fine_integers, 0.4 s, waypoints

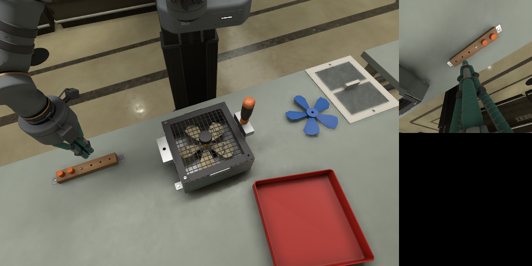R 471 -372 103, -1 1 -100, 31 -95 -1, 8. Base. Camera 807 -63 687, -50 4 -86, 15 99 -4
47061,-37183,10272,-30904,-4904,107,780,0,0,0

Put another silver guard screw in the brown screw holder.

47683,-39217,6671,-31246,-3211,16,537,1,6,0
